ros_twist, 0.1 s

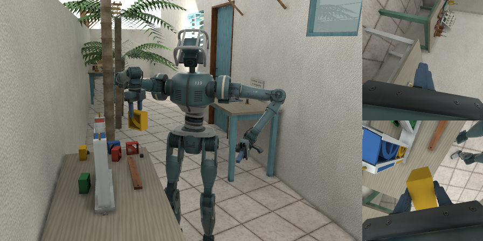R 555 -171 489, 0 -1 -100, -94 34 0, 48. L 402 346 230, 91 -24 -34, 32 -10 94, 0. Base. Camera 1895 431 865, -93 -25 -27, -26 97 0

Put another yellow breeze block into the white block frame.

right_twist: {linear: {x: 0.000, y: 0.000, z: 0.000}, angular: {x: 0.00, y: 0.00, z: 0.00}}
right_gripper: {position: 0.038}
left_twist: {linear: {x: 0.000, y: 0.000, z: 0.000}, angular: {x: 0.00, y: 0.00, z: 0.00}}
left_gripper: {position: 0.000}
cmd_vel: {linear: {x: 0.015, y: 0.014}, angular: {z: -0.07}}
